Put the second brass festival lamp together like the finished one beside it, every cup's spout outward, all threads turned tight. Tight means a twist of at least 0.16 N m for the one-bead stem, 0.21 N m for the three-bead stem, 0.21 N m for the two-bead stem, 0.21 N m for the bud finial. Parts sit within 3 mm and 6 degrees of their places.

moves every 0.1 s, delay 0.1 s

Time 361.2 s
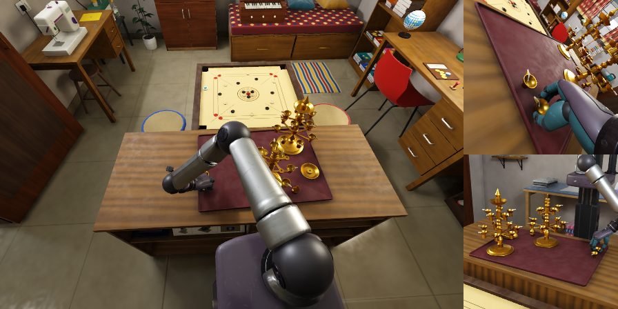C555 R468725361511599498577493564015t516534623i523563624m506564624r490540563l479539557e502611344 E494554

R501499499i500496499m500497499r500500497l501500498
Rt500505499i500495499m500496499r500500497l500500498
Rr500500497l500500498
Rt501506498l500500498
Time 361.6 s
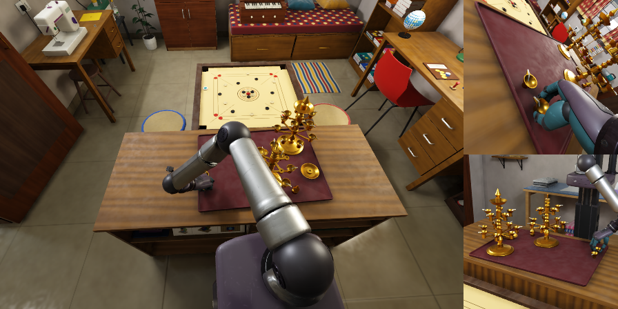C555 R468725361511599498577493564013t515534623i524562624m506562624r490540560l479540554e502611344 E494554

Rt501507498r500501498l500501498
Rl500501498
Rr500501499
Ri499496499r499501499l500501499
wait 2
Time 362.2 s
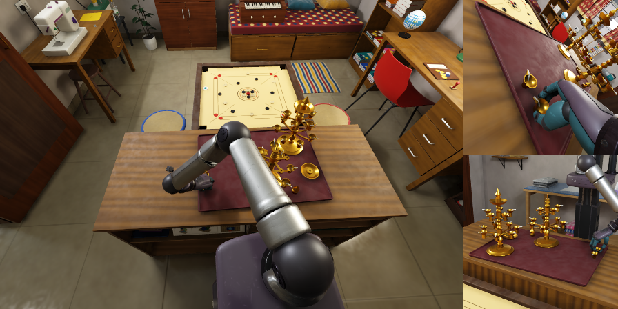C555 R468725361511599498577493564012t515535623i524562624m506562624r490541557l478541551e502611344 E494554

Rr500502499
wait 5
R503488497500502500500
R506477495500506500500
R514466488500515500500
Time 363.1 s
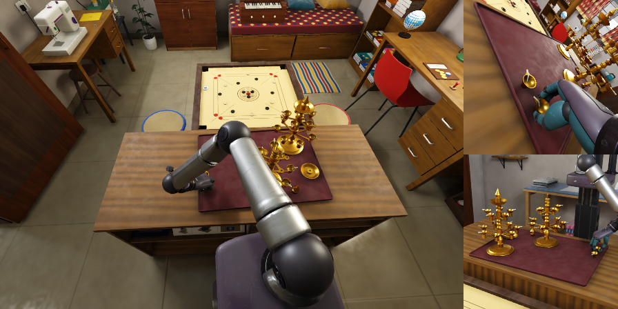C555 R468723360511599498577493563012t515535623i524562624m506562624r490543556l478542551e503610344 E494554

R523462480500525501500
R531463472500534500500
R536465469500539500500
R538468467499541500500
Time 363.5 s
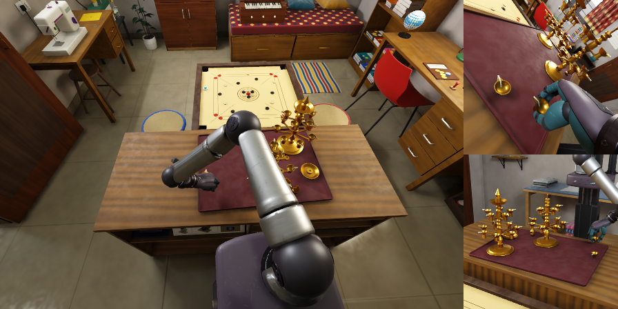C555 R476712354509599495592493538012t515535623i524562624m506562624r490543556l478542551e509602346 E494554

R538470467499542500500
R539472467499542500500
R539473468500542499500
R539473471500543500500
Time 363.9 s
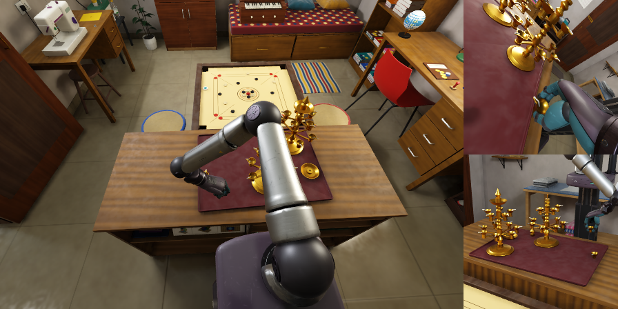C555 R488702343506599491599494491012t515535623i524562624m506562624r490543556l478542551e522596348 E494554

R539473475499543500500
R540473480499543500500
R539473485499542500500
R540473490499542500500e566480484
